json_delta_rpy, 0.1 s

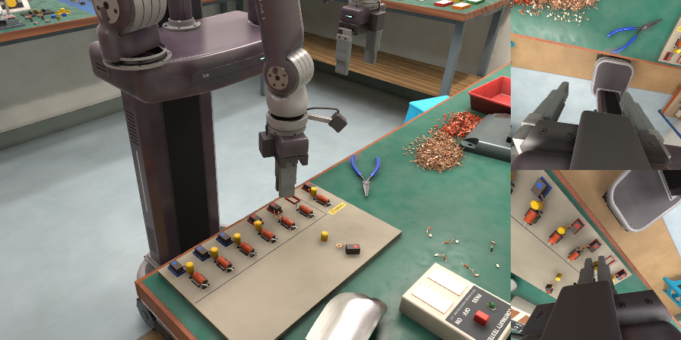R 374 -100 62, 0 1 -100, -86 50 0, 11. L 288 216 202, -1 0 -100, 0 -100 0, 94. Base. Camera 819 -596 526, -61 58 -54, 69 72 -1

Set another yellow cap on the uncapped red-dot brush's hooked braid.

{"right": {"position": {"x": 2.0, "y": -8.7, "z": -2.8}, "grip": 0.07}}
